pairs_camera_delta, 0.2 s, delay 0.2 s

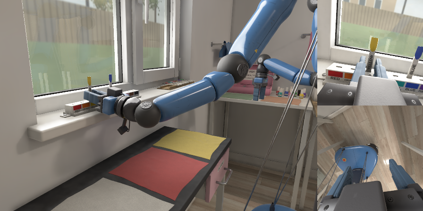R 606 -46 1341, -4 98 20, 69 -11 72, 87. L -222 -35 730, -86 -28 44, 50 -20 85, 23. Base. Camera 1163, 0 -97 -23

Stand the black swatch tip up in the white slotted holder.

R: position x=+0 y=+0 z=+0 | L: position x=+3 y=-1 z=-2 rotation rx=+0.0 ry=+0.1 rz=-0.1 | base forward=+0 left=+0 turn_left=+0.0
